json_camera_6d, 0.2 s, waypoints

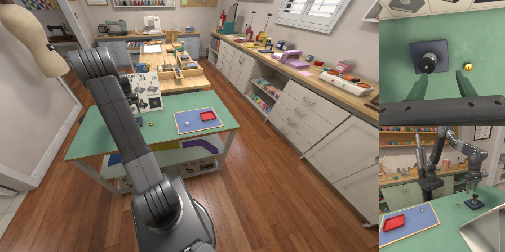R -377 -102 862, 1 70 71, 97 -17 16, 54. Base. Camera 675, 0 -70 -72
{"arm": {"position": [-0.377, -0.102, 0.862], "rotation": [-0.234, -0.693, 0.682, 0.972, -0.173, 0.159], "gripper": 0.054}, "base": [0.000, 0.000, 0.000]}

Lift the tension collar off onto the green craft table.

{"arm": {"position": [-0.406, -0.102, 0.866], "rotation": [-0.277, -0.686, 0.673, 0.961, -0.197, 0.194], "gripper": 0.054}, "base": [0.000, 0.000, 0.000]}
